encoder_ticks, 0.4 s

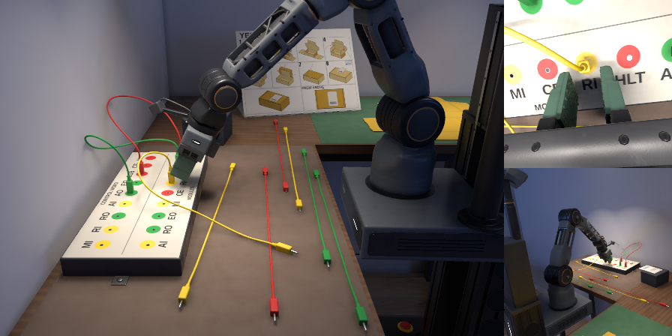R joints -15 21 111 -13 22 24, 554 113 67, 45 3 -89, 4 -100 -1, 28. Torso joints 437. Base. Camera 373 971 442, 4 -92 -40, -100 -4 0
1880,2286,3306,1895,2303,2319,28,437,0,0,2048

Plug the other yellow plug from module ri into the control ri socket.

1863,2173,3251,1961,2551,2297,28,437,0,0,2048
